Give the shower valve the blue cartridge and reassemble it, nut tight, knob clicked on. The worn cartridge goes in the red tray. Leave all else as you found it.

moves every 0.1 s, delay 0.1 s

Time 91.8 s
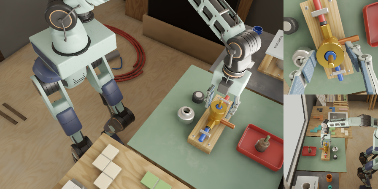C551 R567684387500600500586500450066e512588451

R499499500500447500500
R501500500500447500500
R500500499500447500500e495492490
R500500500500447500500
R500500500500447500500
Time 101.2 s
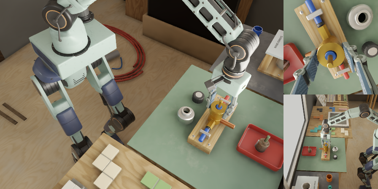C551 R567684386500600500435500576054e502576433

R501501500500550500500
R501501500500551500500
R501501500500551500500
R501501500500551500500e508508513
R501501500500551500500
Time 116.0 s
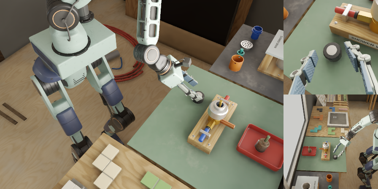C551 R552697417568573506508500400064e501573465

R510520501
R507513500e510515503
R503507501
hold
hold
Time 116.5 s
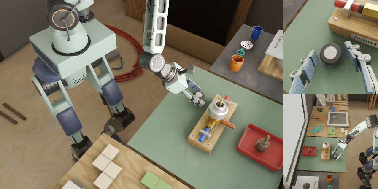C551 R556705418568573506508500400064e508582465

hold
R500500499500500500460
R500500500500500500460
R500500500500500500460
R500500500500500500460
R500500500500500500460
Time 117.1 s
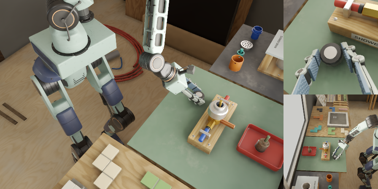C551 R556705418568573506508500400046e508582465

R500500500500500500490
R500500500500500500490
R500500500500500500490
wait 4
R500490500
R500478499
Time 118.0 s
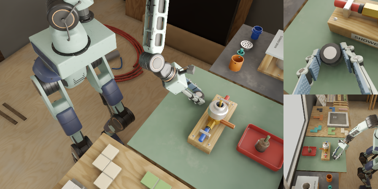C551 R556705418568573506508500400046e508582465

R501466497500502500500
R502458494500504500500e469463502
R504455488500508500500e465463503
R506457483500512500500e465466501
R508461477500514500500e467471499
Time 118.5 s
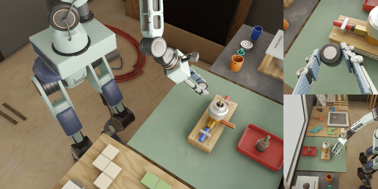C551 R557686415568573501502500400046e494565466

R509463472500516500500e471477496
R511465468500517500500e475481494
R512467466500517500500e480485491
R512471465500515500500e487490489
R511476467500512500500
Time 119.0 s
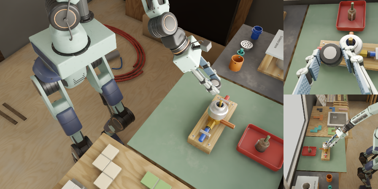C551 R562666399565573481472500404046e479553463

R508489474500508499500
R506503483500504499500
R504511492
R501513498
R500508500
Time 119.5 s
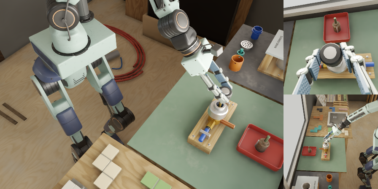C551 R566663387562573473460500408046e482554459

hold
hold
hold
R499501500
R498503500
R498507500
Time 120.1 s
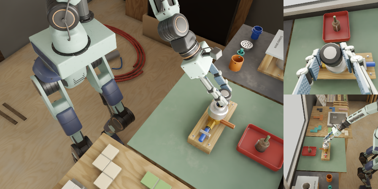C551 R566665387563573473460500408046e484555460

R499510500
R500511500
R500512500
R500512500
R500512500
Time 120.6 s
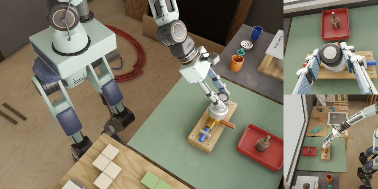C551 R566670387563573473460500408046e488559461

R499515500
R499518500
R499519500
hold
hold
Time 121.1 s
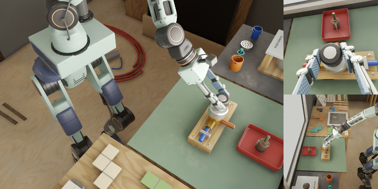C551 R566671387565571472460501408046e490561462

R500512500
R499506500
R499502500e497498499
R499498500e496497499
R499497500
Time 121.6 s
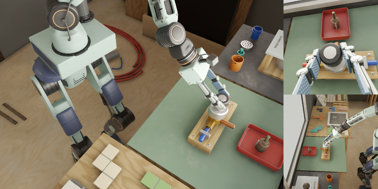C551 R566671387563572472460500408046e489560462

hold
hold
R499498500
R499499500500500500524
hold
R499500500
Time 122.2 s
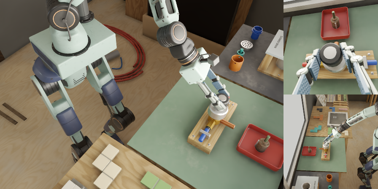C551 R566671387563573473460500408046e489560462

hold
hold
hold
R500499500500500500530
R497493501
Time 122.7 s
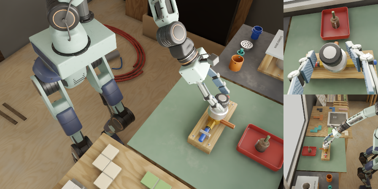C551 R565671387563573473460500408070e489560462

R494485503
R489475505
R487468506
R486465506
R487468505
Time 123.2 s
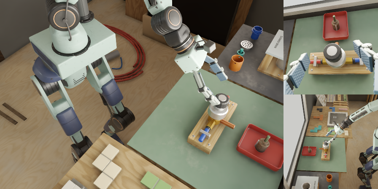C551 R561658389563573472460500408100e476551460

R490476504
R494484503
R498493502
hold
hold
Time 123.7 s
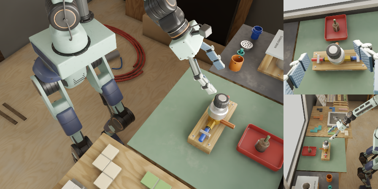C551 R557649391563573472460500408100e460543455

hold
hold
hold
hold
hold
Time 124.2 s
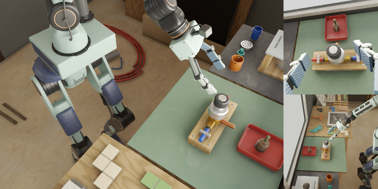C551 R557649391563573472460500408100e460544455

hold
hold
hold
hold
hold
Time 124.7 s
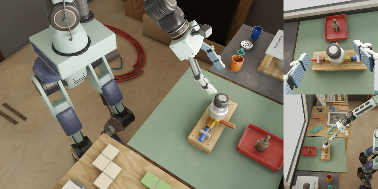C551 R557649391563573472460500408100e460544455

done
